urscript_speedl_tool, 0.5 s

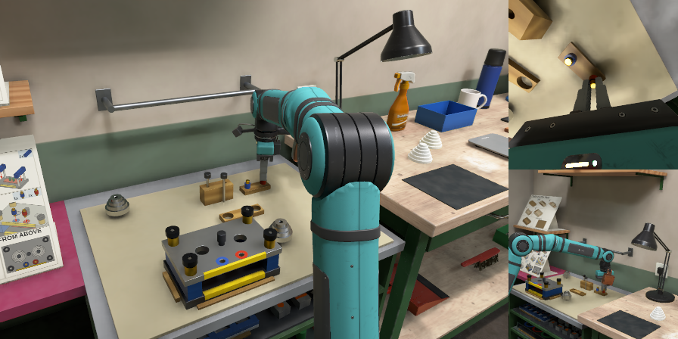R 49 548 1038, 0 100 0, 1 0 100, 10. Camera 601, 2 45 89, 100 -4 0

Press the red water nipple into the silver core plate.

speedl(in_tool([0.013, -0.100, -0.138, 0.00, 0.00, 0.00]), a=5)
rq_move(255)
